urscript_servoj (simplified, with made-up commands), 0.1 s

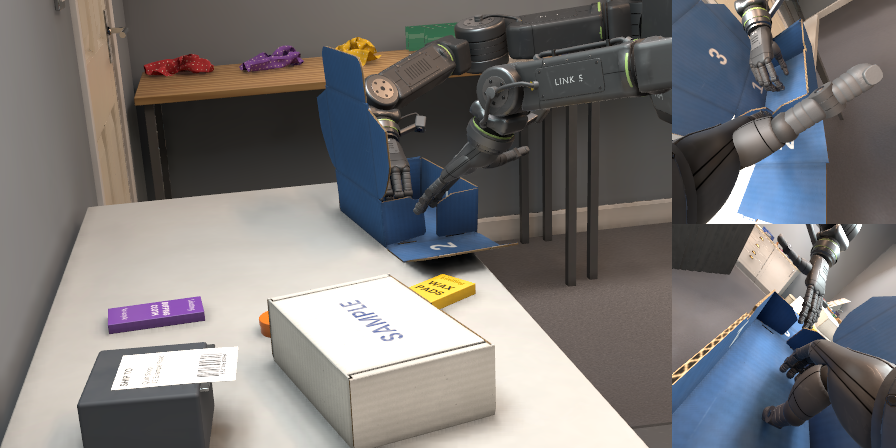R joints 85 21 -99 63 134 -54 -69, 582 -5 820, 0 15 -99, -4 99 15, 48, tips 12 9 105, 17 70 105, 3 70 105, -10 70 102, -23 72 91. L joints 103 56 -111 108 92 -51 6, 503 190 856, -12 12 -99, -68 71 17, 81, tips 102 0 26, 23 -121 81, 6 -129 85, -14 -122 82, -32 -104 71. Torso joints 608. Base. Camera 829 1513 1270, -9 -95 -29, -99 11 -7
right: servoj([1.4867, 0.3730, -1.7300, 1.0962, 2.3364, -0.9364, -1.2061])
right: rq_move(104)
right: set_thumb([0.012, 0.009, 0.105])
right: set_index([0.017, 0.070, 0.105])
right: set_middle([0.003, 0.070, 0.105])
right: set_ring([-0.010, 0.070, 0.102])
right: set_little([-0.023, 0.072, 0.091])
left: servoj([1.7985, 0.9732, -1.9291, 1.8883, 1.5975, -0.8971, 0.0972])
left: rq_move(0)
left: set_thumb([0.102, 0.000, 0.026])
left: set_index([0.023, -0.121, 0.081])
left: set_middle([0.006, -0.129, 0.085])
left: set_ring([-0.014, -0.122, 0.082])
left: set_little([-0.032, -0.104, 0.071])
set_torso([0.608])
set_base([0.000, 0.000, 0.0000])

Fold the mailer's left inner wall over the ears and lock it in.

right: servoj([1.4561, 0.3735, -1.7201, 1.0850, 2.3462, -0.9293, -1.2346])
right: rq_move(89)
right: set_thumb([0.017, 0.005, 0.105])
right: set_index([0.017, 0.069, 0.105])
left: servoj([1.7603, 1.2058, -1.9296, 2.0786, 1.5178, -0.7621, 0.0419])
left: set_middle([0.003, -0.128, 0.086])
left: set_little([-0.033, -0.104, 0.071])
set_torso([0.607])
set_base([0.000, 0.000, -0.0002])
